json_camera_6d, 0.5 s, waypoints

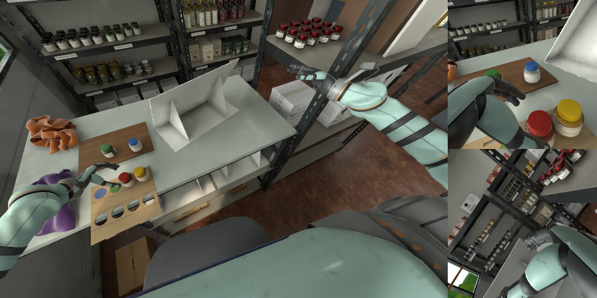R 219 -235 471, -98 -17 -2, 11 -67 74, 81, tips 13 -10 103, 18 89 104, 3 90 105. L -389 96 555, 52 25 82, 45 73 -51, 67, tips 13 1 105, 18 -79 106, 3 -78 105. Base. Camera 585, 1 -57 -82
{"right": {"position": [0.219, -0.235, 0.471], "rotation": [0.140, -0.725, -0.674, 0.105, -0.666, 0.738], "gripper": 0.081, "thumb": [0.013, -0.010, 0.103], "index": [0.018, 0.089, 0.104], "middle": [0.003, 0.090, 0.105]}, "left": {"position": [-0.389, 0.096, 0.555], "rotation": [0.722, -0.636, -0.271, 0.453, 0.731, -0.509], "gripper": 0.067, "thumb": [0.013, 0.001, 0.105], "index": [0.018, -0.079, 0.106], "middle": [0.003, -0.078, 0.105]}, "base": [0.000, 0.000, 0.000]}

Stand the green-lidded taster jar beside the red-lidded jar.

{"right": {"position": [0.219, -0.235, 0.470], "rotation": [0.140, -0.724, -0.675, 0.105, -0.667, 0.738], "gripper": 0.081, "thumb": [0.013, -0.010, 0.103], "index": [0.018, 0.089, 0.104], "middle": [0.003, 0.090, 0.105]}, "left": {"position": [-0.458, 0.025, 0.559], "rotation": [0.642, -0.743, -0.192, 0.617, 0.648, -0.445], "gripper": 0.071, "thumb": [0.013, 0.003, 0.105], "index": [0.018, -0.081, 0.106], "middle": [0.003, -0.080, 0.105]}, "base": [0.000, 0.000, 0.000]}
